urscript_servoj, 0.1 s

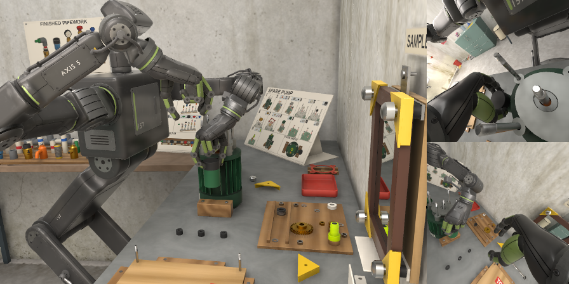R joints 118 84 -82 115 118 -74 6, 372 -282 345, 1 25 -97, 81 56 16, 43, tips 15 18 124, 24 75 125, 6 76 126, -10 40 66, -22 40 60. L joints 91 9 -86 89 124 -75 -65, 342 -95 166, 1 -3 -100, 77 64 -2, 37, tips 16 -20 124, 24 -71 125, 6 -72 124, -10 -43 56, -22 -42 51. Torso joints 325. Base. Camera 723 -1034 487, -36 90 -25, 93 36 -5
servoj([2.0637, 1.4725, -1.4333, 2.0107, 2.0576, -1.2960, 0.1099]) # right
rq_move(142) # right
set_thumb([0.015, 0.018, 0.124]) # right
set_index([0.024, 0.075, 0.125]) # right
set_middle([0.006, 0.076, 0.126]) # right
set_ring([-0.010, 0.040, 0.066]) # right
set_little([-0.022, 0.040, 0.060]) # right
servoj([1.5847, 0.1647, -1.5017, 1.5457, 2.1594, -1.3023, -1.1316]) # left
rq_move(157) # left
set_thumb([0.016, -0.020, 0.124]) # left
set_index([0.024, -0.071, 0.125]) # left
set_middle([0.006, -0.072, 0.124]) # left
set_ring([-0.010, -0.043, 0.056]) # left
set_little([-0.022, -0.042, 0.051]) # left
set_torso([0.325])
set_base([0.000, 0.000, 0.0000])

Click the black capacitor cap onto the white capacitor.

servoj([2.0631, 1.4714, -1.4336, 2.0060, 2.0587, -1.2971, 0.1070]) # right
servoj([1.5585, 0.1621, -1.5226, 1.5440, 2.1384, -1.2915, -1.1430]) # left
rq_move(197) # left
set_thumb([0.021, -0.063, 0.106]) # left
set_index([0.021, -0.050, 0.119]) # left
set_middle([0.005, -0.052, 0.117]) # left
set_ring([-0.011, -0.043, 0.056]) # left
